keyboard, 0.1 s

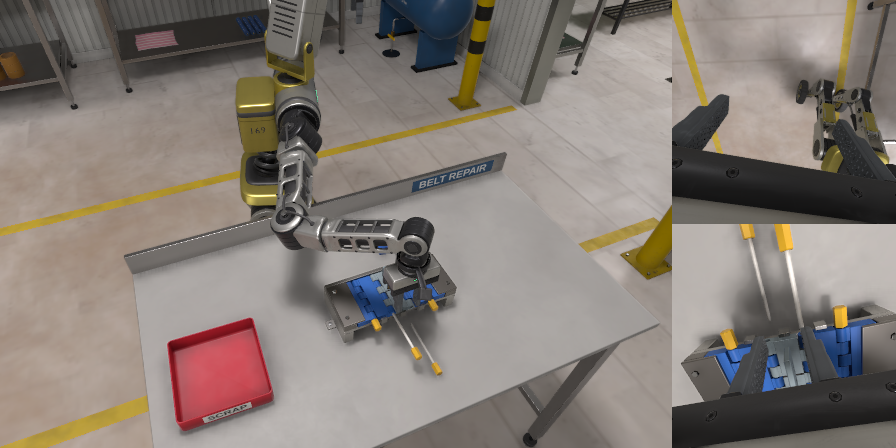R 161 869 613, 2 100 -4, -93 0 -38, 36. L 72 639 1691, 0 100 0, 12 0 -99, 110. Base. Camera 985, 0 71 70, 100 0 0

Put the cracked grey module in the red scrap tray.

R> a6 f4 w19
